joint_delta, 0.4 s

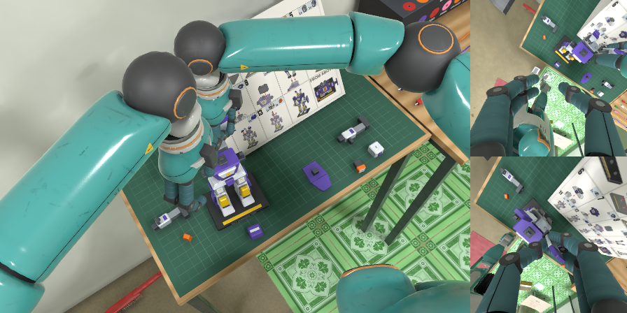R joints 110 28 -74 64 -83 95 -76, 536 9 261, 5 -2 -100, 72 -69 5, 0, tips 0 -7 145, 12 8 146, -12 2 144. L joints 129 59 -89 100 -58 90 8, 415 104 358, 2 1 -100, 52 -85 0, 30, tips 0 24 146, 12 -23 147, -12 -23 147. Torso joints 476. Base. Camera 142 137 898, 46 -16 -88, -52 -84 -12

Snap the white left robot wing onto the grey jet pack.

R499501500501500499500500t500508496i500488495m500496498 L499529468551502459719500t500500500i500500500m500499500 B500500500
